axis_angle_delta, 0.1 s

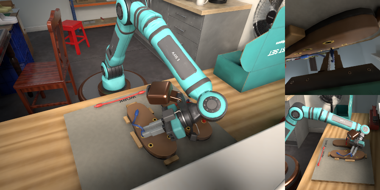R 870 24 64, -19 -87 -45, 98 -22 0, 12. Camera 1247 -94 533, -75 21 -62, 27 96 0

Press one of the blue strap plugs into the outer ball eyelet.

position: 0.0 0.0 -0.8; rotation: 0.93 -0.30 0.20 0.5; gripper: 0.0
